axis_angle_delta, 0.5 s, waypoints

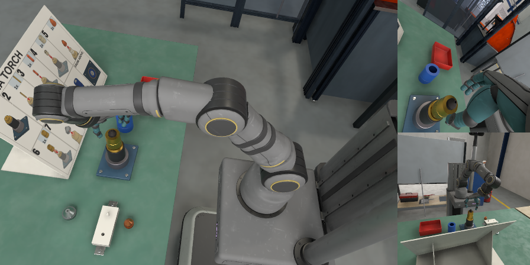R 490 -70 181, 0 0 -100, -66 -75 0, 52, tips 13 7 104, 18 71 105, 3 72 105. Base. Camera 304 345 815, -5 -57 -82, -99 -9 12

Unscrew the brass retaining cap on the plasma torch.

position: 0.0 0.0 -3.8; rotation: 0.00 0.00 -1.00 31.4; gripper: 4.9; thumb: 0.0 0.3 0.0; index: 0.0 -0.2 0.0; middle: 0.0 -0.2 0.0
base: 0.0 0.0 0.0
